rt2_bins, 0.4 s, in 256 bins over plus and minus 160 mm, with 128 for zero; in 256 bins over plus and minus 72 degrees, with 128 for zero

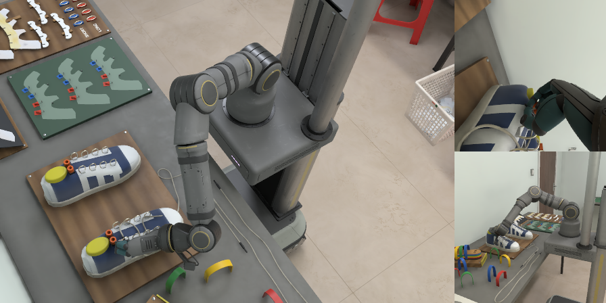R 547 175 910, 24 -64 -73, 93 -8 36, 0, tips 15 31 90, 16 44 91, 6 37 62. Base. Camera 720 670 2103, -37 -41 -83, -82 56 9

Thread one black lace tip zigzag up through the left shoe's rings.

0 128 131 124 127 131 129 254 129 131 127 129 126 127 128 128 126 128 128 128
